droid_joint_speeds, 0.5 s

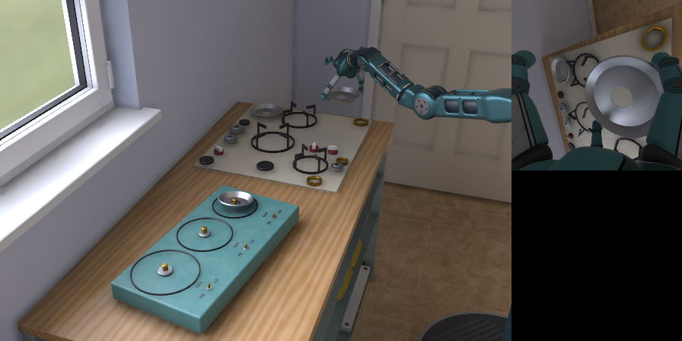R joints -13 65 47 -21 -41 -160, 833 126 190, 56 -1 -83, -83 2 -56, 148, tips 0 -97 145, 79 45 148, -79 45 148. Torso joints 509. Base. Camera -900 1290 1004, 78 -38 -49, -44 -90 -1

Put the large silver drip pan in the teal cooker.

[0.00, 0.03, -0.02, 0.01, -0.01, -0.01, 0.00, 0.000, 0.000, 0.000, 0.000, 0.000, 0.000, 0.000, 0.000, 0.000, 0.000, 0.000, 0.000, 0.000]
